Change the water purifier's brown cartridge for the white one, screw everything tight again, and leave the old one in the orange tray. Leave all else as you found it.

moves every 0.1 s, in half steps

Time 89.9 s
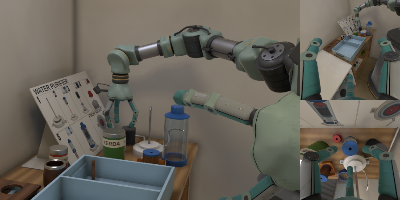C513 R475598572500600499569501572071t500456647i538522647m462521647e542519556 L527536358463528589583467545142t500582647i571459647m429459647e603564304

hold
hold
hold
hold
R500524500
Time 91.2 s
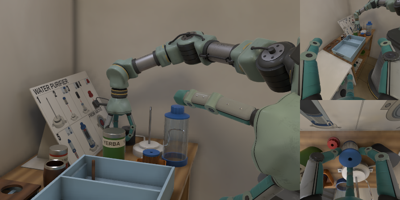C513 R475610572500600500570500572050t500468647i529516647m471516647e538524554 L527536358463528589583467545142t500582647i571459647m429459647e603564304

R502498499t500523490i470483484m530483484
R502496499t500524490m529483484
Rt500524489i469483483m530482483
hold
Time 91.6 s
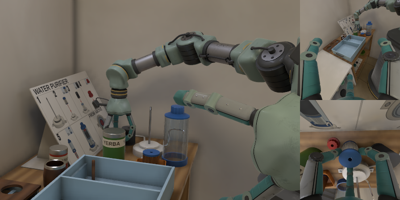C513 R475610572500600500571500571047t500469646i528515646m473516646e538524554 L527536358463528589583467545142t500582647i571459647m429459647e603564304

Rt500524490
hold
hold
R504470499
R504440499
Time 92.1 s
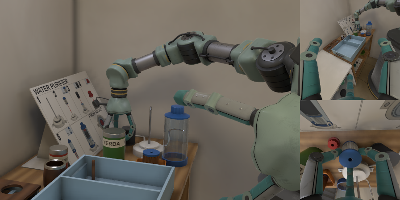C513 R475609572500600500571500571047t500469646i528516646m473516646e538524554 L527536358463528589583467545142t500582647i571459647m429459647e603564304

R504402499500494500500
R504376499498490501500
R512362498500484500500
R520356499500484500500e532456510
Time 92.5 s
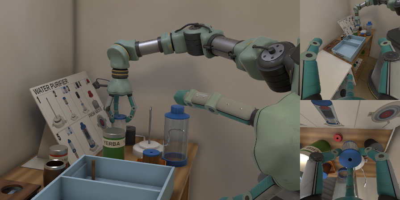C513 R475590572500600500567500575047t500469646i528516646m473516646e542517556 L527536358463528589583467545142t500582647i571459647m429459647e603564304

R537360498500482500500
R553366498500484500500
R576378497500484500500
R594392495500484500500
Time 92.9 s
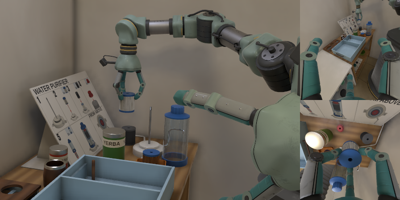C513 R484569572500600501559500581047t500469646i528516646m473516646e551507558 L527536358463528589583467545142t500582647i571459647m429459647e603564304

R609410494497484500500e603436512
R614430494499484498500e606448509
R597464495499486498500
R574498496499490498500
